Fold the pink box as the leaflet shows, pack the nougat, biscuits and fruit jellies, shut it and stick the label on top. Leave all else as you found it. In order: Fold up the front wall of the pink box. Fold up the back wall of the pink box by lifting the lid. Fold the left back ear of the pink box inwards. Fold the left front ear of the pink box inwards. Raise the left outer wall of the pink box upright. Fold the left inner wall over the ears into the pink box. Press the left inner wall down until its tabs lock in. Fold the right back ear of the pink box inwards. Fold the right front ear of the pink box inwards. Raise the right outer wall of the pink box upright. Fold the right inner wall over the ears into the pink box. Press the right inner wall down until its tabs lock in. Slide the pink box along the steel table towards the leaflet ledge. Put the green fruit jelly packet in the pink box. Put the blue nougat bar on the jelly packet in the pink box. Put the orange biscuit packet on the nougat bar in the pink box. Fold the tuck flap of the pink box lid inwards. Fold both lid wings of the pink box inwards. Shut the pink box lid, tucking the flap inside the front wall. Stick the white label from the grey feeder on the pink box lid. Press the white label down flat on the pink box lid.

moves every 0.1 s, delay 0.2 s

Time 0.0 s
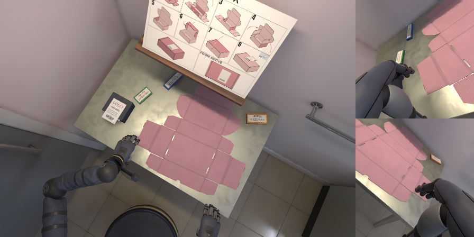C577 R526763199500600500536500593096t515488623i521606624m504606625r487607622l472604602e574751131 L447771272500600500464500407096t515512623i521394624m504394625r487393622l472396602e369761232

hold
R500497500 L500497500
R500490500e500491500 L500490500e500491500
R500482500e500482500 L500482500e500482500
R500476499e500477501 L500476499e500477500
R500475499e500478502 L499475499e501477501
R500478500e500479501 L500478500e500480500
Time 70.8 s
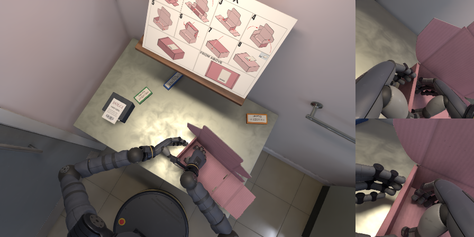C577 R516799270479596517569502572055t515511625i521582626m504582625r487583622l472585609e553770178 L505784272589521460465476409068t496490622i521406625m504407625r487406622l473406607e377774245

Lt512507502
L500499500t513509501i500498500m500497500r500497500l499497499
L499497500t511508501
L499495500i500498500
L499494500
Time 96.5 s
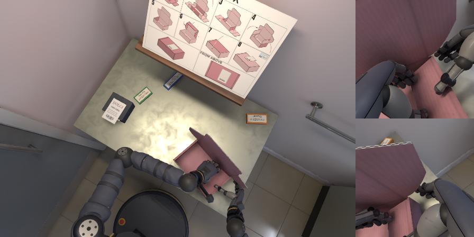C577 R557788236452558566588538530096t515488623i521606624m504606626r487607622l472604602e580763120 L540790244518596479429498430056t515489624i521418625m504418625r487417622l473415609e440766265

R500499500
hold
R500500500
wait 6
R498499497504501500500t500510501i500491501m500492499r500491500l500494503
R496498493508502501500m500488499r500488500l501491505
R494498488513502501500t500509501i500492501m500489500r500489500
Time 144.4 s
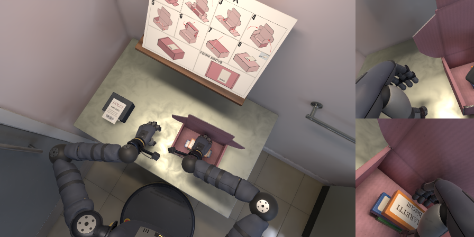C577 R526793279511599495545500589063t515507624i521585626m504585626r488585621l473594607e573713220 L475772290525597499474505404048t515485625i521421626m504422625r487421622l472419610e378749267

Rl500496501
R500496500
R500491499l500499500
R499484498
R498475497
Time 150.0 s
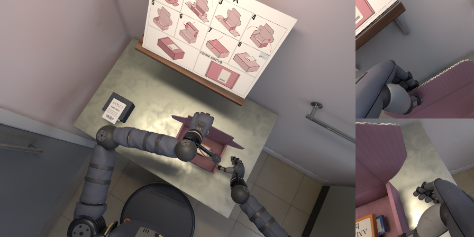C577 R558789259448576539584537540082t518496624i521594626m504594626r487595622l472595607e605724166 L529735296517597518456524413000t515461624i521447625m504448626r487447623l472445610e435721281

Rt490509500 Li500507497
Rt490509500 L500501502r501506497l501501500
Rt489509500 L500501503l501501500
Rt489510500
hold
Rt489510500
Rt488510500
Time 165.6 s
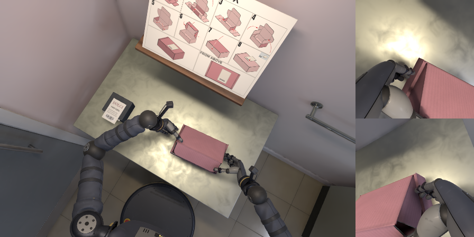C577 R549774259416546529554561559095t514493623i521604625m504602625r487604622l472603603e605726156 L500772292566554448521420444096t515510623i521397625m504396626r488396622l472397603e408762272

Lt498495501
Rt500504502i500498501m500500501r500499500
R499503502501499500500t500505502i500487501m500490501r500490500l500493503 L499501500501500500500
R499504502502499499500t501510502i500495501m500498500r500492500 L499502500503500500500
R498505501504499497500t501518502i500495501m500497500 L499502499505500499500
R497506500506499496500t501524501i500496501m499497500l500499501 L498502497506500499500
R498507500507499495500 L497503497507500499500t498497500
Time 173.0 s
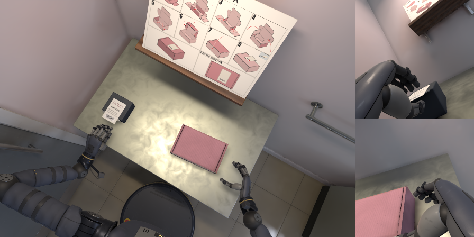C577 R559777249435553554566505575080t515499624i521594626m504595625r487594622l472595607e602729133 L413785300544551574479586454026t515474624i521433625m504433625r488432622l473430609e346717236

L498503511
hold
hold
L500500500i500501500m500501500r500501500l500501500
L502501504501500500500t500496500i500505500m500505500r500505500l500505500
L504503509
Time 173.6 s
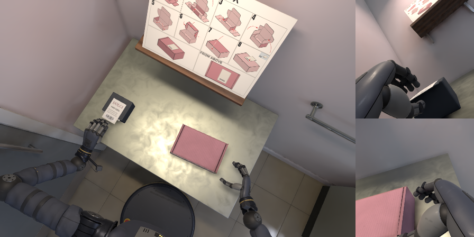C577 R559777249435553554566505575080t515499624i521594626m504595625r487594622l472595607e602729133 L411786305543547577477588459026t515474624i521433625m504433625r488432622l473430609e345721236

L507503514i500505500m500505500r500505500l500505500
L508502516t500496500i500505500m500505500r500505500l500505500
L507501513i500505500m500505500r500505500l500505500
L504500507t500497500i500506500m500505500r500505500l500505500
Lt500496500i500506500m500505500r500505500l500505500
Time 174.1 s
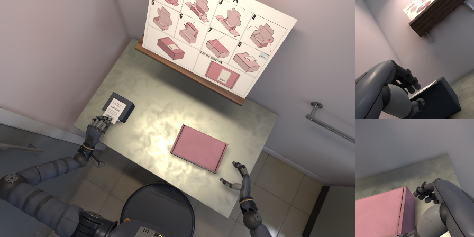C577 R559777249435553554566505575080t515499624i521594626m504595625r487594622l472595607e602729133 L414787311543547577477588459014t515469624i521440626m504440625r488439622l473437609e345727236

L500499501i500506500m500505500r500505500l500505500
Lt499496500m500505500r500505500l500505500
Lt499496500i500500499m500501499r500505500l500505500
L500501500t500496500m500500499l500503500
Lt500496500
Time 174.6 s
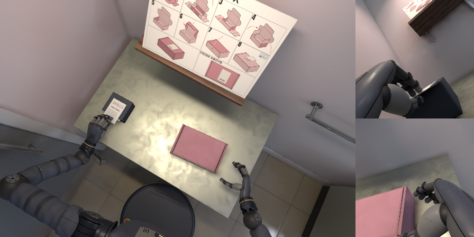C577 R559777248435553554566505575080t515499624i521594626m504595625r487594622l472595607e602729133 L415787312543547577477589459003t515464624i521446626m504446626r488447622l473445609e345728236

Lt500498499i500504499m500502499l500504500
Lt501494498i499506499m500504499r500503499
Lt501490496i499508498m500505499r500503498
hold
Lt501489496
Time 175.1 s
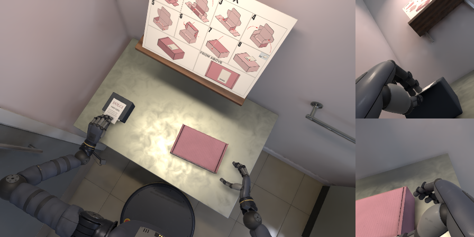C577 R559777248435553554566505575080t515499624i521594626m504595625r487594622l472595607e602729133 L415787312543547577477589460001t515463624i521447625m504446625r487448622l473450609e345728236

Lt501491497
hold
L499499499
L499495498
L497485495
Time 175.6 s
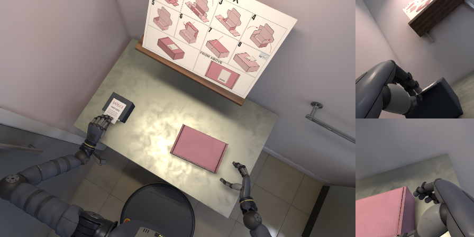C577 R559777248435553554566505575080t515499624i521594626m504595625r487594622l472595607e602729133 L415787312543546577477589460000t515461624i521447625m504447625r487449621l473451609e345727236

L496473492
L496461492
L499456494e504453495
L508457498
L518464502501500500500
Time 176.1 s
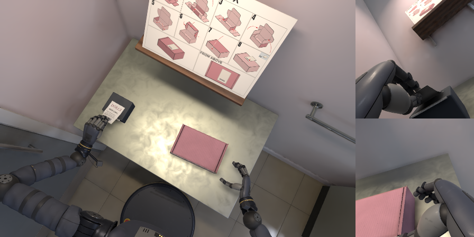C577 R559777248435553554566505575080t515499624i521594626m504595625r487594622l472595607e602729133 L413773310543547577477588459000t515460623i521448625m504448625r488450621l473451609e346709235

L531475505
L542484507502501500500
L548490507503501500500
L550492507
L551493508502500500500
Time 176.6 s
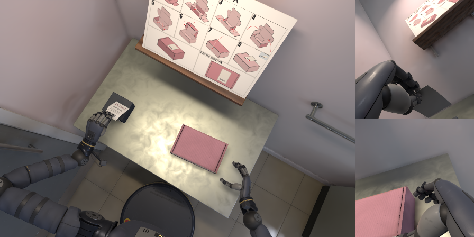C577 R559777248435553554566505575080t515499624i521594626m504595625r487594622l472595607e602729133 L429758311544545578476589461000t515460623i521448625m504448625r488450621l473451609e345714235

L552492507503501500500t500493498i500506498m500503499r500499500
L552493506503501500500
L552494505503501500500
L552496499e539550523
L551498491501501501500
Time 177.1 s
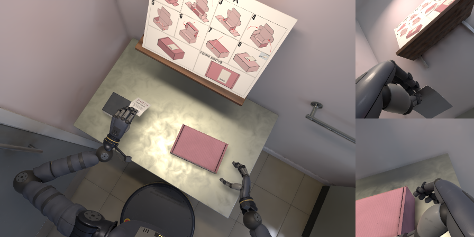C577 R559777249435553554566505575080t515499624i521594626m504595625r487594622l472595607e602729133 L457754315544542579476591465000t515460624i521449625m504448625r488450621l473451609e356753243

L550501485
L548503481500501501500
L548503479500501502500e545528514
L548504478500501502500e547524513
L548504478500501502500e549523509
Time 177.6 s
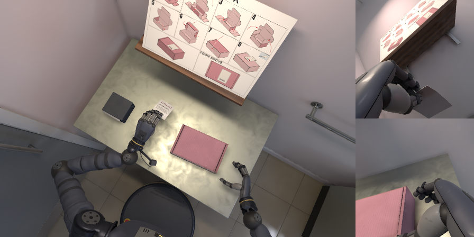C577 R559777249435553554566505575080t515499624i521594626m504595625r487594622l472595607e602729133 L484754308544542579474591467000t515460624i521449625m504448625r488449621l473451609e379772252

L547504477e550521506
L545504475500501501500
L542505472500501502500
L539506468499501502500e545515494
L537508465498501502500e543513492
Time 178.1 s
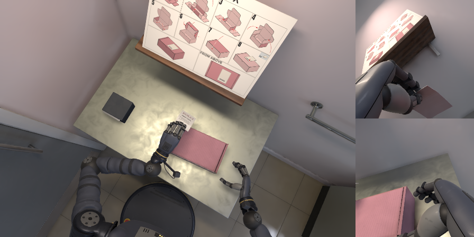C577 R559777249435553554566505575080t515499624i521594626m504595625r487594622l472595607e602729133 L510757295544543579471590467000t515460624i521449625m504448625r488449621l473451609e406784254

L535507465499501502500e540511489
L531507468499501502500e536509487
L523506476499501502500
L515504485
L507501493
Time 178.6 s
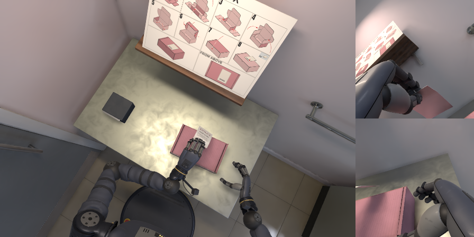C577 R559777248435553554566505575080t515499624i521594626m504595625r487594622l472595607e602729133 L528760277543547577467588466000t515460624i521449625m504448625r488449621l473451609e426790248

hold
L500500500
hold
R500500501t500496500i500505500m500504500r500505500l500504498 L500500499t500492497i499507497m500504498
R501498507501502498500t500491499i500507500m500509500r500509500l500507496 L499501496500497500500
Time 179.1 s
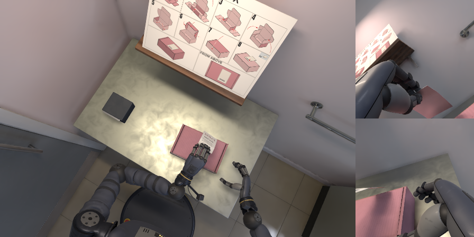C577 R559777249435553554566505575080t515499624i521594626m504595625r487594622l472595607e602729133 L531761274543547577466588466000t515460624i521449625m504448625r488449621l473451609e429790247

R501495516501503494500 L498504491500495500500
R502492528501505490500i500505500r500505500 L498508489500494500500
R503489537502508488500l500500501e505510540 L497511489500494500500
R502488541502509486500 L497515491500496500500
R502488543502509485500 L496518493e495504494
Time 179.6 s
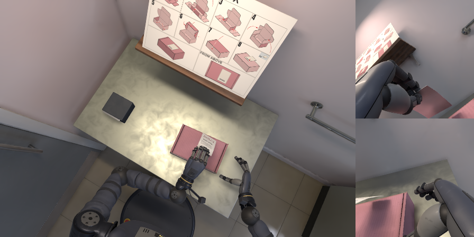C577 R560775258444559558570496571096t515490623i521603625m504603625r487604622l472602603e604733144 L530763270537547580469588463000t515460623i521449625m503449625r488449621l473451609e432793242

R502489543502509486500l500501500 L494521492e490504495
R500490541502508486500l500502499 L494523490e489505492
R493496535502506489500 L494523490e490505492
R484503529501505493500 L495521492
R473509523501503496500 L497516495
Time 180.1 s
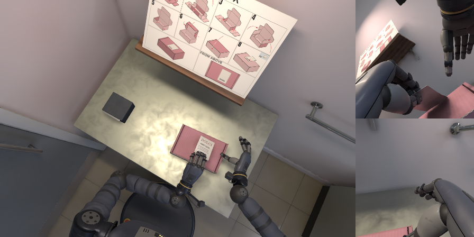C577 R562770281470568567577475559096t515490623i521602625m504604625r487604622l472602603e603738171 L528774265536547581469588463000t515460623i521449625m503449625r488449621l473451609e427796238

R466513517 L498511497
R470515511e486513527 L499505498
R478514507
R488515503
R496517500 L500500500
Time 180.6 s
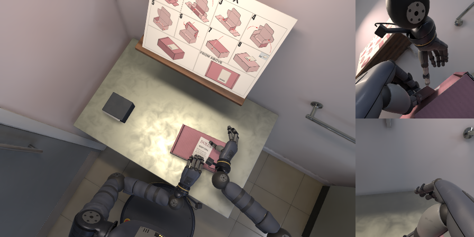C577 R548776291476568569577470556096t515490623i521602625m504604625r487604622l473602604e596746187 L526781263536547581469588463000t515460623i521449625m503449625r488449621l473451609e425797236

R499513500
R499512499
R499510501t494499500
Rt492499500 Lt499492497m501501499
Rt490498499
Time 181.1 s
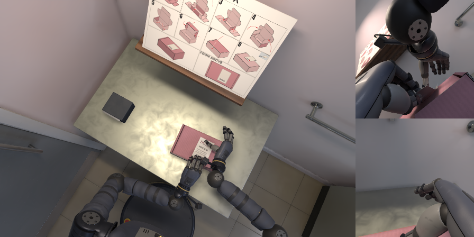C577 R546780291475568569578471556096t522491624i521602625m504604625r487604622l473602604e595748187 L526781263536547581469588463000t515460624i521449625m503450625r488449621l473451609e425797236

R498508501t488498498
Rt487498498
Rt486497498
R500509501t485497498 L500500502
Rt484497497 L500501502
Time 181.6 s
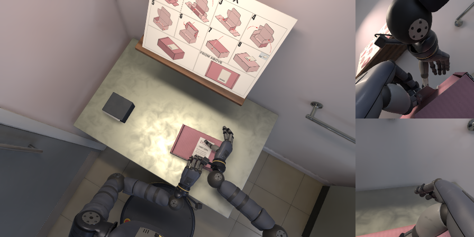C577 R546780291475568569578472556096t521492624i521602625m504604625r487604622l473602604e595748187 L526781263536547581469588463000t514460623i521449625m504449625r488449621l473451609e425797236

R500509501t483497497 L500501502
Rt483499497
Rt484500498
Rt483502498
Rt485502499 Lt500496499i500504499m500501500
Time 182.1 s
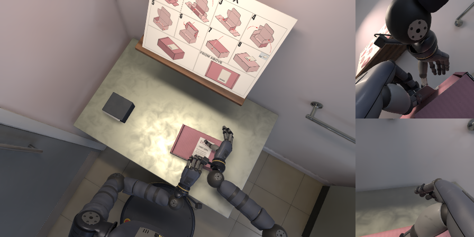C577 R545780292474568569578472556096t520492624i521602625m504604625r487604622l473602604e595749188 L526781263536547581469588463000t515460623i521449625m504449625r488449621l473451609e425797236

Rt484503499 Lt499500500i500501500m500501500
Rt486502499 Lt500502500i500499500m500498500r500498500l500498500
Rt488502499 Lt500503500i500497500m500497500r500497500l500497500
Rt488502499 Lt500504500i500496500m500495500r500495500l500495500
Rt489502499 Lt500507500i500491500m500491500r500491500l499490500
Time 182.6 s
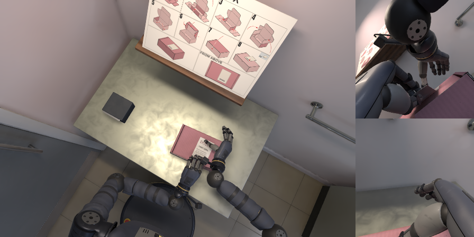C577 R545780291474568569578472556095t520493624i521602625m504604625r487604622l473602604e595749187 L526781263536547581469588463000t515462624i521448625m504448625r488449620l473450609e425797236

Rt490502499 Lt499509500m500492500r500491501l499489500
Rt492502499 Lt499508500i500494500l500493500
Rt493502500 Lt499507501m500497501l500494500
Rt494502500
Rt494502500 L500500500r500499500
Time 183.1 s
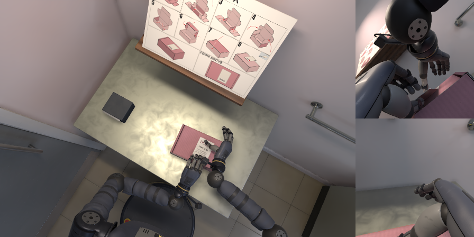C577 R545781291474568569578472556095t522492623i521602625m504604625r487604622l473602604e595749187 L526781263536547581469588463016t515470623i521439625m504439625r488438621l472438609e425797236

Rt491503500 L499500500
Rt489502500 L498499497
L496498493
Rt488502500 L495498487
L493498483t499500500
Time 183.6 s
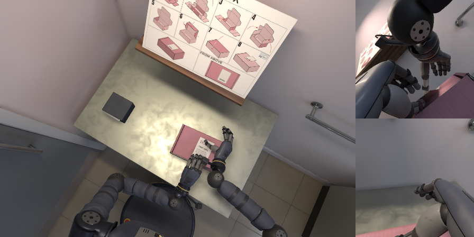C577 R546781291474568569577472557095t523493623i521602625m504604625r487604622l473602604e595749187 L526780263535547581469588463020t515473625i521438625m504438626r488437621l472435609e424797236

R501506500t487501500 L490497485t500499500
R501505501 L485497492t500499500
R501499501t487500500 L477496501t500498500e480499505
R501491500t487501500e502492502 L469493511t501498500e471495512
R499485494t489501499 L467488519t501498500e466490515
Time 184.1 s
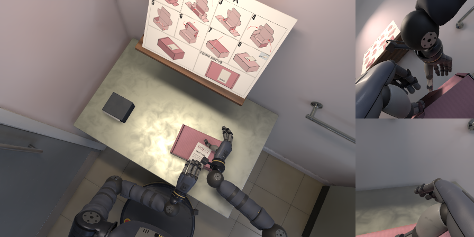C577 R545781292475568569578472556093t522495624i521602625m504604625r487604622l473602604e594749188 L519778256536547581469588463020t514473625i521438625m504438626r488437621l472435609e418798234

R494483484t496499500 L469484524t501498500e468487516
R491492478t503496500 L471481527e470484517
R491506479t505495501 L472481528e470482518
R493515486 L476483526
R497518494t502498500 L481486521
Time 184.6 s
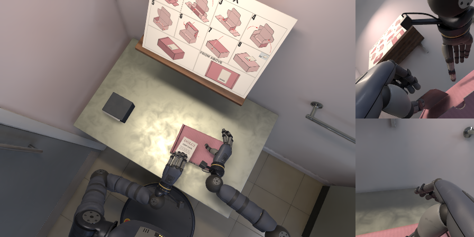C577 R543775285476568569577470556095t512493624i521602625m504604625r487604622l473602604e596747185 L503771268536547581469588463017t515470625i521438625m504438626r488437621l472435609e401791243

R499513499 L487490514
R500506500 L494496506
R499498499 Lt500500499
R497487497t495498499
R494482490
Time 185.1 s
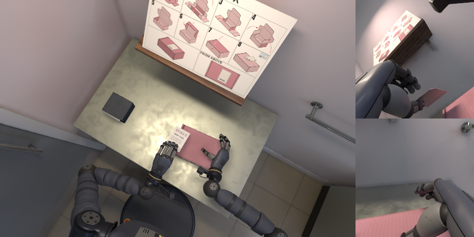C577 R541780282475568569577471556096t519492624i521602625m504604625r487604622l473602604e596749184 L495765276536547581469588463017t515470625i521438625m504438626r488437621l472435609e394786247

R490489478t499499500e502496497
R490501477t501500500 Lt499501500
R493513485
R497518493
R499516497 Lt500500501
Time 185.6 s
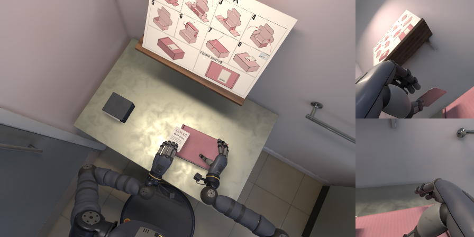C577 R537776273476568569577470556096t515489623i521602625m504604625r487604622l473602604e597749182 L495765276536547581469588463017t515471624i521438625m504438626r488437621l472435609e394786246

R499510499
R499507500t497500500
Rt495499500
Rt494498499
Rt493498499
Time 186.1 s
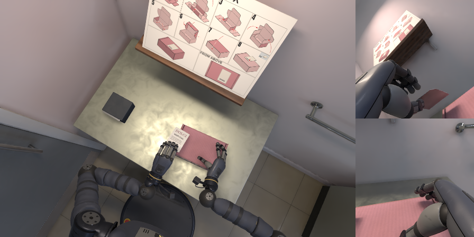C577 R537781272475568569577471556096t520491624i521602625m504604625r487604622l473602604e596751181 L495765276536547581469588463018t515471625i521438625m504438626r488437621l472435609e394786246

Rt490498499
Rt489498499
Rt488498499
R500501501t488498498
R501495501t487498498
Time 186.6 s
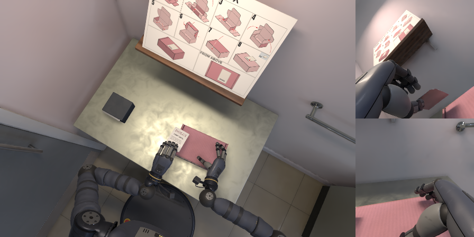C577 R537781272475568569578471556096t520491624i521602625m504604625r487604622l473602604e596751181 L495765276536547581469588463018t515471625i521438625m504438626r488437621l472435609e394786246

R507488503500498498500t487498498e505487498 L502500500
R515483506500495498500 L505499499499500501500
R525483511500491499500t503501501 L515498495499499501500
R534487516500488500500t508501501 L527497492498497501500e539512500
R539489518501487500500 L536496490498497501500t501500499e552512499
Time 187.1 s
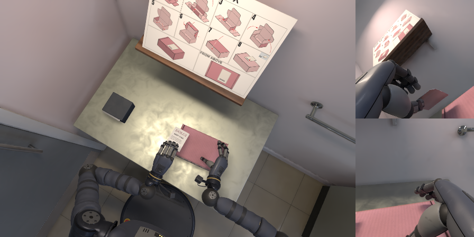C577 R541776274473569567574470560096t506489622i521602625m504604625r487604622l473602604e600744176 L497765276535548581469587462018t515471625i521438625m504438626r488437621l472435609e398788246

R539490519501488500500 L541496489497497501500e556511495
R531493520500492500500t502500500 L541497488497497501500e556508492
R522496519500495500500 L538497489498497501500e551504491
R512499513 L532503491498498501500e539502491
R505500506 L527508492499499501500t500500501e527501491
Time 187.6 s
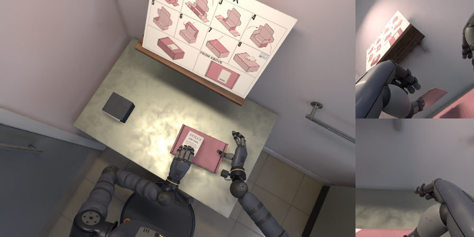C577 R559771284460569561561470574096t515490623i521602625m504604625r487604622l473602604e604735168 L517763270529552580470585456018t516471624i521438625m504438626r488437621l472435609e427793243

L518513493e514502492
L510516495499500500500e504503494
L503517497496500501500
R498500501 L499517497494500503500
R495501502 L498517497492500504500
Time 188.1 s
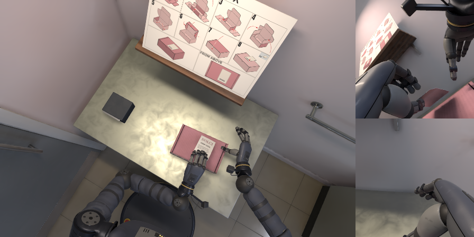C577 R561771286460569560560470574096t515490623i521602625m504604625r487604622l473602604e604735169 L528770266527554579469583454018t515471625i521438625m504438626r488437621l472435609e435794239

R489502504 L499516498491500504500t499500500
R478505508 L499514499491500503500
R469508512 L499512499493500503500
R467510513e490512527 L499507499496500502500
R473512511e490511523 L500503500498500501500
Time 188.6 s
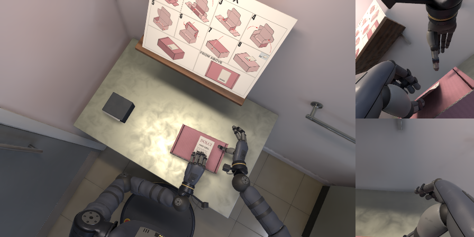C577 R554772289459569560560470574096t515490623i521602625m504604625r487604622l473602604e601739176 L527779265523567570464573442018t515471625i521438625m504438626r488437621l472435609e435796235

R483514505e493511513
R493515501e496510505
R498514500 Lt500501500
R500511500
R499510500t496500500
